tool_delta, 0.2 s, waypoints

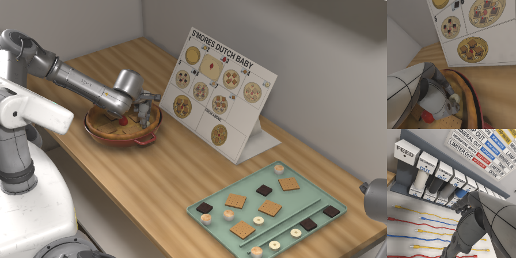R 437 926 852, 0 100 0, 97 0 24, 104, tips 9 -10 133, 25 112 135, 7 113 135, -11 113 131. L -173 1130 1676, 0 100 0, -15 0 -99, 10, tips 16 -32 134, 17 -69 135, 7 -48 70, -11 -46 62. Base. Camera 1163, -1 57 82, 100 1 0

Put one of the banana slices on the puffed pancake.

R500500500500500500500 L500500500500500500501t500501500i500499500m500500500r500500500 B500500500
